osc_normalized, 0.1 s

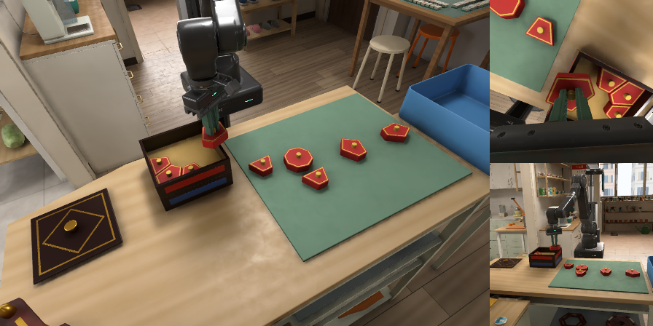R 483 -201 163, 0 0 -100, 51 -86 0, 13. Base. Camera 1037 -361 616, -64 28 -72, 45 89 -6

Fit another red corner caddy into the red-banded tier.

[-0.127, -0.046, -0.013, 0.000, 0.007, -0.014, 0.99, 0.000, 0.000, 0.000]
